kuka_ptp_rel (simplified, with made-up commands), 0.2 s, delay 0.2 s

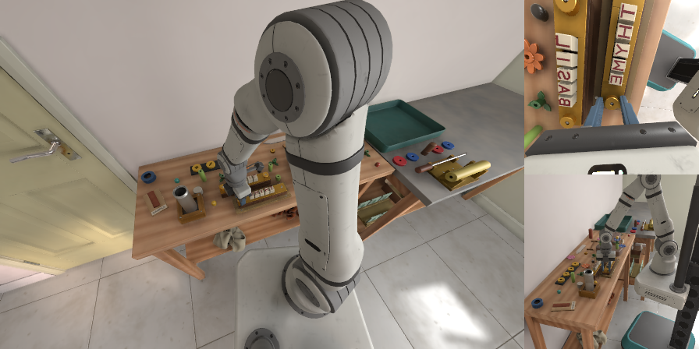R joints -35 15 135 -1 30 96, 354 204 45, 0 0 -100, -87 -49 0, 30. Torso joints 443. Base. Camera -2 145 647, 61 -4 -79, -7 -100 0

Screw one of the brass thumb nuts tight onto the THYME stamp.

PTP_REL {A1 0.00, A2 0.01, A3 0.08, A4 -0.09, A5 -0.20, A6 -23.62}
